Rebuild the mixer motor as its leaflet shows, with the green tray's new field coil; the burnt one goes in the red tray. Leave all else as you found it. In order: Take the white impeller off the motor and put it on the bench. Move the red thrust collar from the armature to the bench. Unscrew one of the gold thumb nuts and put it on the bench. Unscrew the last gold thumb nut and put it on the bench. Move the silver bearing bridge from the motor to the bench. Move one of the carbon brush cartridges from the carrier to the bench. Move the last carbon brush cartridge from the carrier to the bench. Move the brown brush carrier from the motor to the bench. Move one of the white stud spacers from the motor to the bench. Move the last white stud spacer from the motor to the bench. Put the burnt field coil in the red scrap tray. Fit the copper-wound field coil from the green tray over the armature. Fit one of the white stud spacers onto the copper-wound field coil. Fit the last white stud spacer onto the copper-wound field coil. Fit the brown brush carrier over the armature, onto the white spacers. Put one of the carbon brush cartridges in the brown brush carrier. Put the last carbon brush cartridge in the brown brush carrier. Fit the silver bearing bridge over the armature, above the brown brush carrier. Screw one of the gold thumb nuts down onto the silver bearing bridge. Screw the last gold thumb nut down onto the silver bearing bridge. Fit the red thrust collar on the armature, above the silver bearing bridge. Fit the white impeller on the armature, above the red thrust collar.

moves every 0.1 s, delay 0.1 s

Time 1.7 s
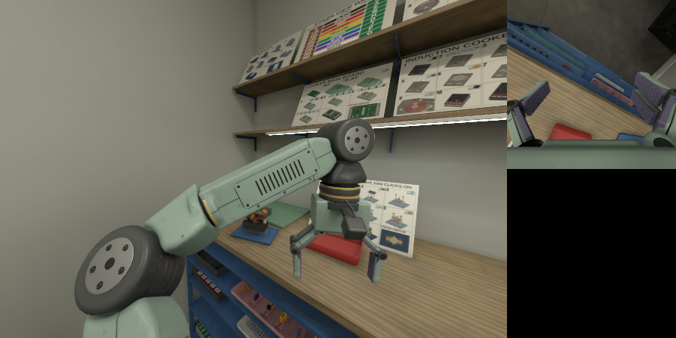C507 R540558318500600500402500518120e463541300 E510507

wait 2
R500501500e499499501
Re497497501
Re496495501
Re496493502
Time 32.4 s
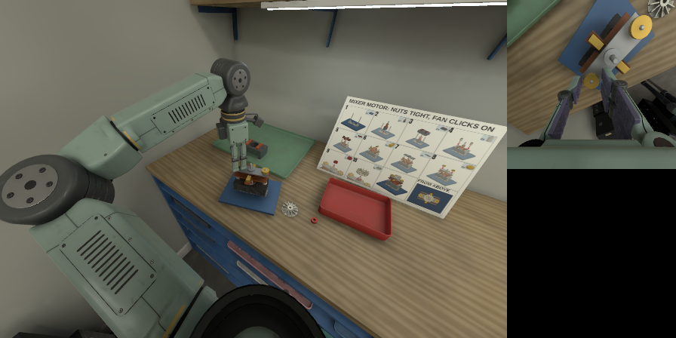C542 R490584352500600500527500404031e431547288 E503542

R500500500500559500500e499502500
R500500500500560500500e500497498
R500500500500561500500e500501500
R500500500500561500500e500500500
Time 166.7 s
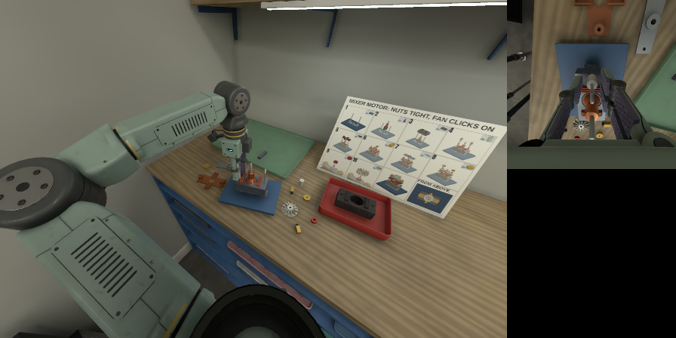C542 R489596352500600500529500596028e430547285 E503542

R500482500
R501471500
R501464500
R506466501500501500500
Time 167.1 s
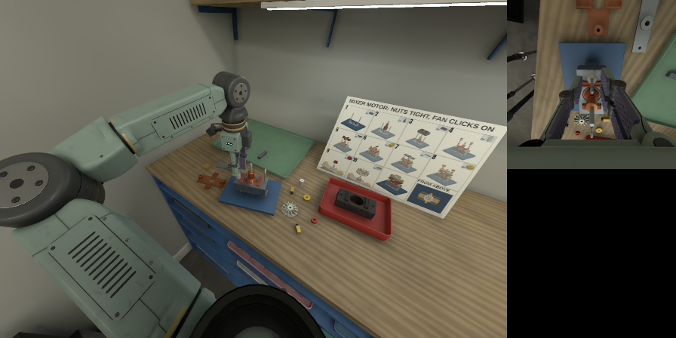C542 R489589352500600500529500596028e431543285 E503542

R515473502500503500500
R528483504500504500500e516492518
R542491505500504500500e522493526
R550499506500504500500e527493530
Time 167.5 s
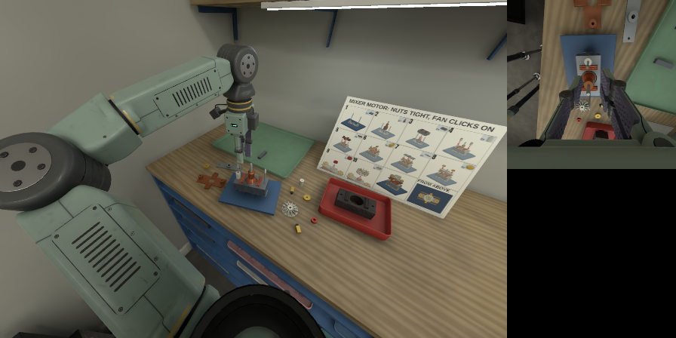C542 R496577353500600500532500595028e436538289 E503542

R553504507500505500500
R552508507500505500500
R550512506500504500500
R550517506500504499500e529513532
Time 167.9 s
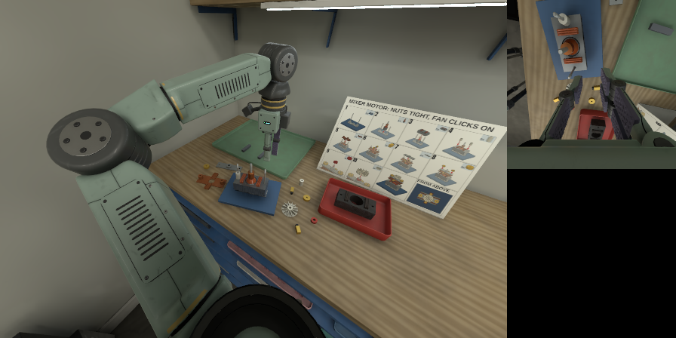C542 R518578356499600500538501592028e448535301 E503542

R547522506500504499500e528523534
R544529506501504499500e526522529
R539534505501504500500
R531536503501503500500
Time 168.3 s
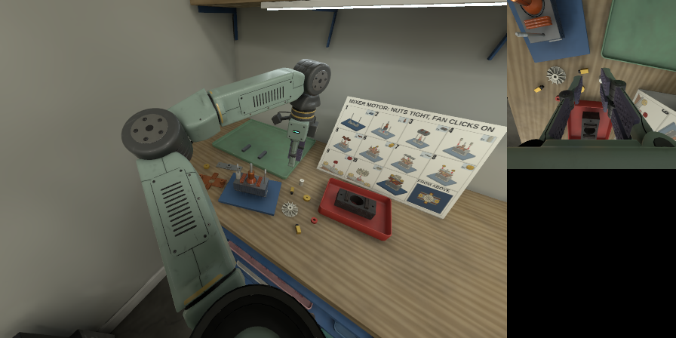C542 R538587358500600499544501590028e461542315 E503542

R520534503500502499500
R511529502
R505522501501501499500
R502515500
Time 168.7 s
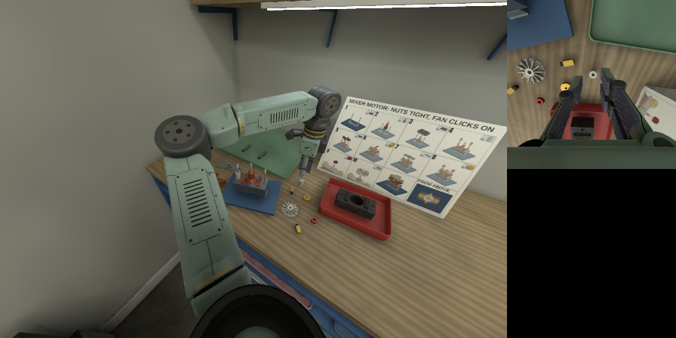C542 R548602359500600499547501588028e467548321 E503542

R501509500
R500505501
R499502500
hold
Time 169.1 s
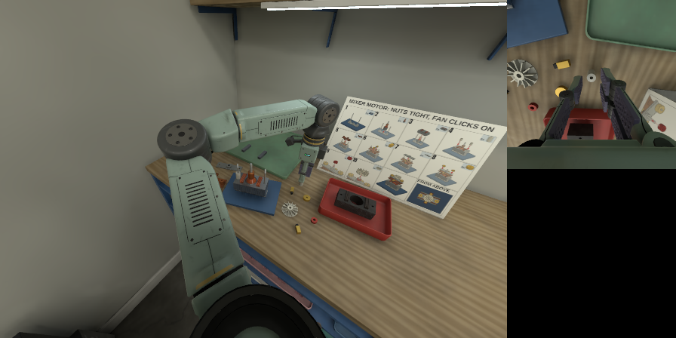C542 R549607359500600500547500588028e467550321 E503542

hold
hold
R500508500
R500516500
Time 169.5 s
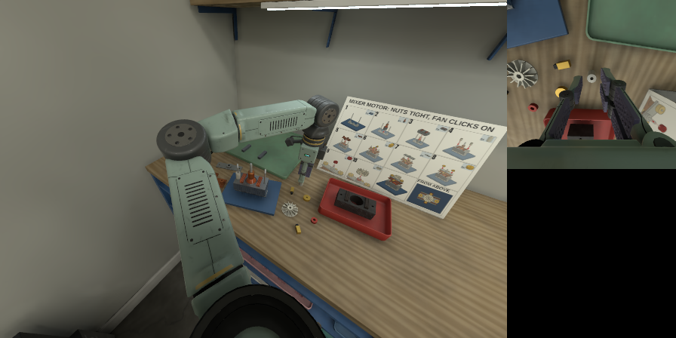C542 R549607359500600500547500588028e467550321 E503542

R500516500
R500510499
R500505499
hold
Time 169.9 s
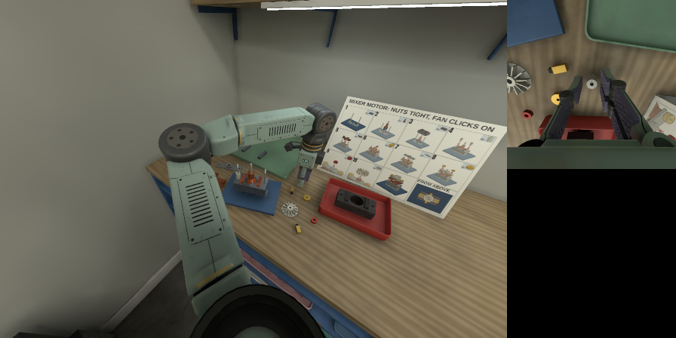C542 R549612359500600500548500588028e466553322 E503542

hold
hold
R500499500500500500479
hold
hold
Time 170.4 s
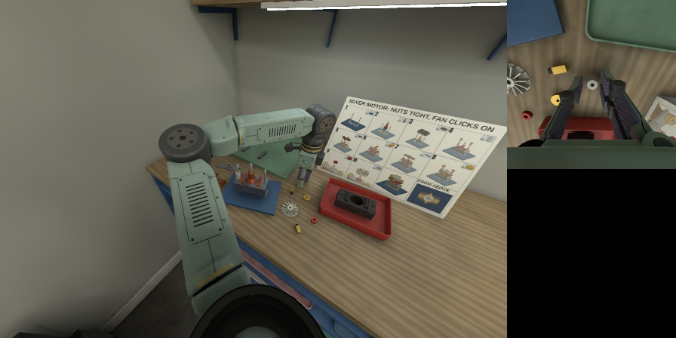C542 R549613359500600500547500588026e466553322 E503542

hold
hold
hold
hold
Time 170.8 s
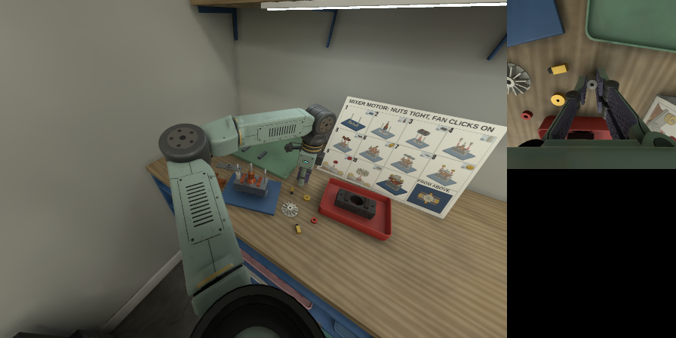C542 R549613359500600500547500588014e466553322 E503542

hold
R500499500
R500497500
R499488500
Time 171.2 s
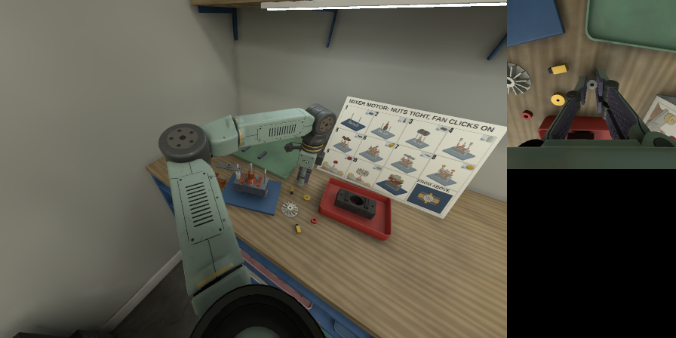C542 R549612359500600500547500588013e466553322 E503542

R496474499500499500500
R489462496500498500500e493484491
R480456492500497500500e487481486
R471456489499495500500e480482481
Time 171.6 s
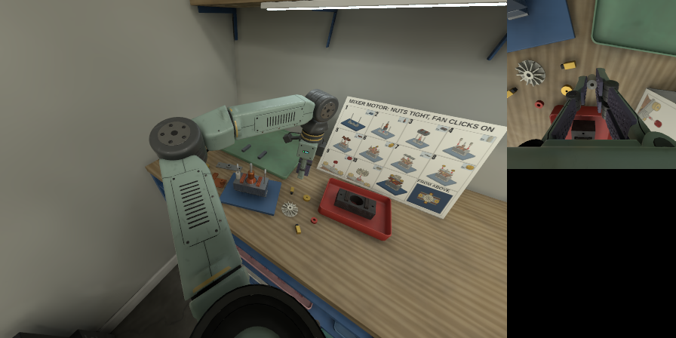C542 R546600358500600501546499589013e465548320 E503542

R465461487499495500500e476484478
R460466485499495501500e472486474
R456471483499494501500e470488471
R457477483499494500500e470493471
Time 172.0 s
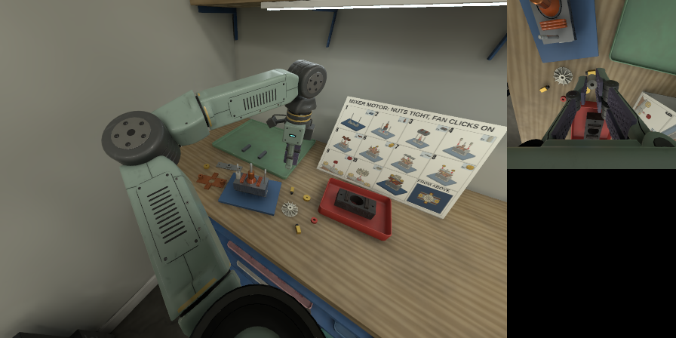C542 R530584352500600500539499592013e454541310 E503542

R462484485499494500500e474496474
R469491489499495501500e480499479
R477497492499496501500
R486502495
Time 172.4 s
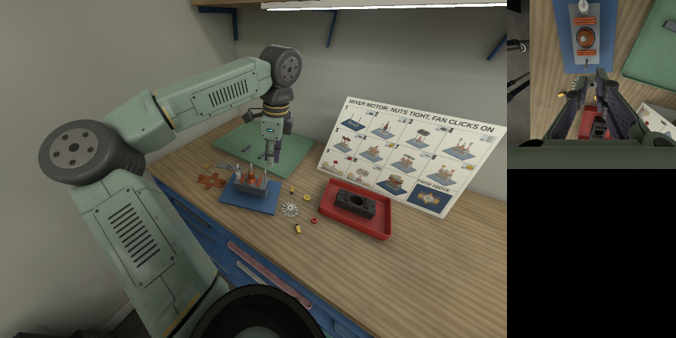C542 R515577346500600500531500595013e443539298 E503542

R493503497500498500500
R497503499
hold
hold
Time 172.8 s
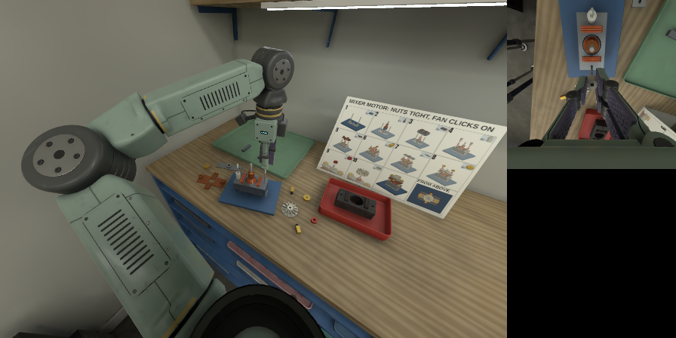C542 R512578345500600500529500596013e440540295 E503542

R500500500
hold
R500501500
R500503500
R500504500
R500505500
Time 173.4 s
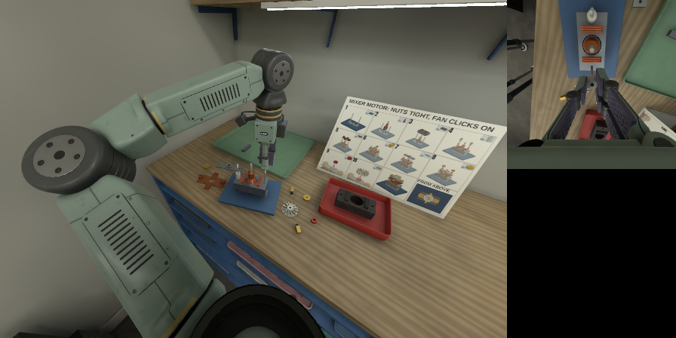C542 R512579345500600500529500596013e440540295 E503542

R500510500
R500517500
R500523500
R500527500
